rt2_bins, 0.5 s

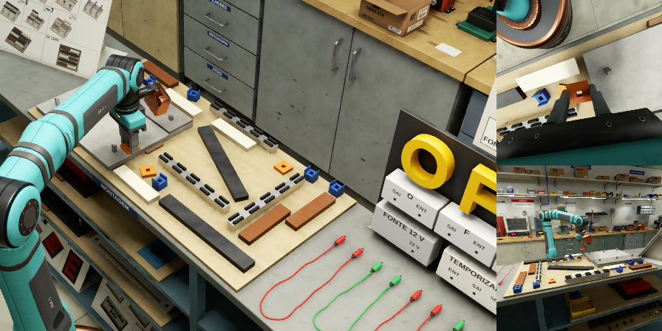R 447 266 952, 0 -1 -100, 4 100 -1, 37. Camera -250 -962 2119, 51 55 -66, 77 -64 5

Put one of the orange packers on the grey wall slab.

0 122 163 124 128 128 149 192
